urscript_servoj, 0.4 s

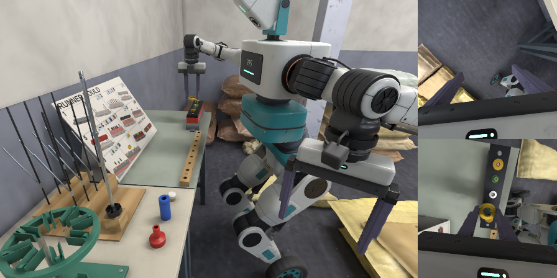R joints 91 81 -74 132 -79 101 -22, 316 -325 150, 1 0 -100, -96 28 -1, 43. L joints 107 126 -90 127 -90 106 -134, 179 520 116, 0 0 -100, 71 -71 0, 128. Torso joints 233. Base. Camera 450 772 450, -18 -88 -44, -98 19 1
servoj([1.5798, 1.4111, -1.2997, 2.2993, -1.3852, 1.7712, -0.3794]) # right
rq_move(170) # right
servoj([1.8635, 2.2006, -1.5755, 2.2141, -1.5707, 1.8557, -2.3412]) # left
rq_move(0) # left
set_torso([0.233])
set_base([0.000, 0.000, 0.0000])

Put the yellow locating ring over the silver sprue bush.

servoj([1.5042, 1.5795, -1.3361, 2.3456, -1.4541, 1.6917, -0.5136]) # right
rq_move(190) # right
servoj([1.8632, 2.2002, -1.5756, 2.2148, -1.5717, 1.8557, -2.3405]) # left
set_base([0.000, 0.000, -0.0001])
